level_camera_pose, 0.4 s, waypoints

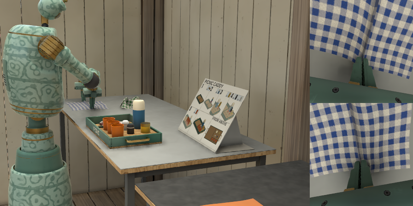R -396 537 2687, -7 98 20, 92 -1 38, 2. L -487 537 2922, 2 100 -7, -93 -1 -38, 2. Base. Camera 556, 0 19 98, 100 0 0
R401634922493598520592499538002 L378634980502600493407499462002 B500500500

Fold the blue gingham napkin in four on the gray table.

R402623922493598520592499538001 L378623981502600493408499462001
